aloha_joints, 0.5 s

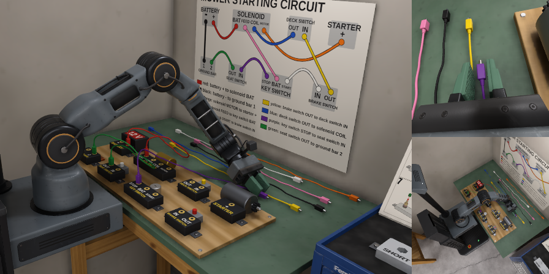R joints 9 54 89 -79 61 -43, 563 -245 875, 2 -87 -49, -100 -3 0, 22. Torso joints 492. Base. Camera -314 -972 1448, 62 70 -35, 76 -65 4
[0.160, 0.937, 1.556, -1.380, 1.065, -0.748, 0.23, 0.492, 0.000, 0.000, 0.000]

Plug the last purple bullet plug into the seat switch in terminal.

[0.160, 0.946, 1.550, -1.377, 1.066, -0.755, 0.00, 0.491, 0.000, 0.000, 0.000]
